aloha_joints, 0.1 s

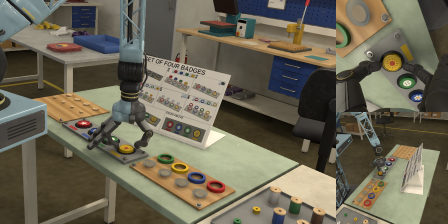R joints 27 43 18 125 -43 18 -99, 563 -98 20, 0 0 -100, -61 79 0, 52, tips 0 -39 161, 30 123 159, 0 37 163, -30 124 157. Torso joints 606. Camera -482 -787 615, 83 43 -34, 49 -87 9
[0.467, 0.752, 0.316, 2.182, -0.744, 0.314, -1.736, 0.34, 0.000, -0.039, 0.161, 0.030, 0.123, 0.159, 0.000, 0.037, 0.163, -0.030, 0.124, 0.157, 0.606]

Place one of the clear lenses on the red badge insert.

[0.479, 0.739, 0.330, 2.187, -0.737, 0.326, -1.743, 0.34, 0.000, -0.039, 0.161, 0.030, 0.125, 0.156, 0.000, 0.037, 0.164, -0.030, 0.124, 0.157, 0.606]
